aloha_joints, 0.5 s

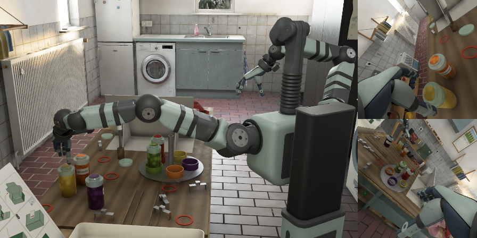R joints 154 40 81 118 57 -36 -39, 353 -58 333, 0 -1 -100, 63 78 -1, 81, tips 13 -10 103, 18 89 104, 3 90 105, -11 90 102. L joints 150 56 -48 46 -40 -46 -26, 415 701 164, 1 0 -100, -99 -11 -1, 74, tips 13 4 105, 20 -83 106, 6 -83 106, -8 -34 55. Torso joints 636. Base. Camera -886 874 720, 85 -41 -31, -44 -90 0
[2.619, 0.969, -0.839, 0.810, -0.706, -0.810, -0.456, 0.92, 0.013, 0.004, 0.105, 0.020, -0.083, 0.106, 0.006, -0.083, 0.106, -0.008, -0.034, 0.055, 2.695, 0.701, 1.413, 2.066, 1.003, -0.631, -0.687, 1.00, 0.013, -0.010, 0.103, 0.018, 0.089, 0.104, 0.003, 0.090, 0.105, -0.011, 0.090, 0.102, 0.636, 0.000, 0.000, 0.000]

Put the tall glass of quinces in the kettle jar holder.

[2.589, 0.988, -0.834, 0.821, -0.707, -0.774, -0.475, 0.92, 0.013, 0.004, 0.105, 0.020, -0.083, 0.105, 0.006, -0.083, 0.106, -0.008, -0.034, 0.055, 2.695, 0.701, 1.413, 2.066, 1.003, -0.631, -0.686, 1.00, 0.013, -0.010, 0.103, 0.018, 0.089, 0.104, 0.003, 0.090, 0.105, -0.011, 0.090, 0.102, 0.636, 0.000, 0.000, 0.000]
